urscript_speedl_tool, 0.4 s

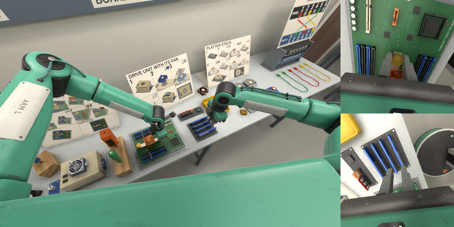R 215 580 368, 0 100 1, 18 1 -98, 18. L -60 684 331, 0 100 0, 44 0 -90, 23. Base. Camera 1581, 0 81 58, 100 0 0

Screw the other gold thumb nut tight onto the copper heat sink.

speedl(in_tool([0.001, 0.001, 0.000, 0.00, 0.00, 0.00]), a=5) # right
rq_move(214) # right
speedl(in_tool([-0.009, -0.005, 0.005, -0.01, -0.02, 0.00]), a=5) # left
rq_move(255) # left
set_base([0.000, 0.000, 0.000])
